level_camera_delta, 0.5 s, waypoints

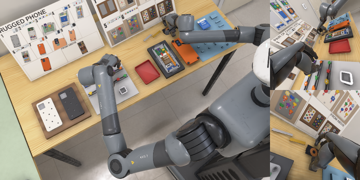R 149 1139 820, -2 100 4, -35 -4 94, 25, tips 17 18 108, 27 75 109, 6 44 75, -13 40 66. L -127 1043 533, 12 98 14, -38 17 -91, 21, tips 17 -28 123, 25 -66 125, 6 -65 125, -14 -66 121. Base. Camera 1147, -3 93 38, 100 3 0

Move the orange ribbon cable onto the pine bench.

R499466494499494500483t500510500i498487500m500500500r500500500 L500500500500500500501t500500500i500500500m500500500r500500500 B500500500
